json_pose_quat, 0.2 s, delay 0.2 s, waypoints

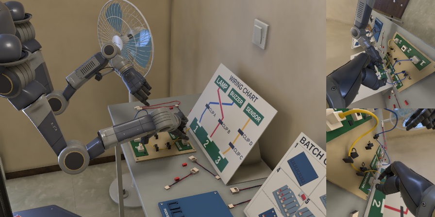R 644 -149 48, 66 1 -75, 5 100 6, 3, tips 14 34 125, 16 59 126, 6 44 65, -10 42 58, -21 41 52. L 529 0 141, 58 -1 -81, 1 100 0, 18, tips 15 -24 124, 15 -70 126, 6 -44 74, -10 -40 66, -22 -39 60. Base. Camera 210 -1248 814, 26 84 -48, 96 -30 1
{"right": {"position": [0.644, -0.149, 0.048], "rotation": [0.353, 0.035, 0.935, 0.021], "gripper": 0.003, "thumb": [0.014, 0.034, 0.125], "index": [0.016, 0.059, 0.126], "middle": [0.006, 0.044, 0.065], "ring": [-0.010, 0.042, 0.058], "little": [-0.021, 0.041, 0.052]}, "left": {"position": [0.529, 0.000, 0.141], "rotation": [0.306, 0.007, 0.952, -0.003], "gripper": 0.018, "thumb": [0.015, -0.024, 0.124], "index": [0.015, -0.070, 0.126], "middle": [0.006, -0.044, 0.074], "ring": [-0.010, -0.040, 0.066], "little": [-0.022, -0.039, 0.060]}, "base": [0.000, 0.000, 0.000]}

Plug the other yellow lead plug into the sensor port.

{"right": {"position": [0.644, -0.149, 0.047], "gripper": 0.000, "thumb": [0.015, 0.042, 0.123], "index": [0.017, 0.051, 0.123]}, "left": {"position": [0.529, 0.000, 0.142], "thumb": [0.015, -0.025, 0.124], "index": [0.015, -0.070, 0.125], "middle": [0.006, -0.043, 0.074], "little": [-0.021, -0.039, 0.060]}}
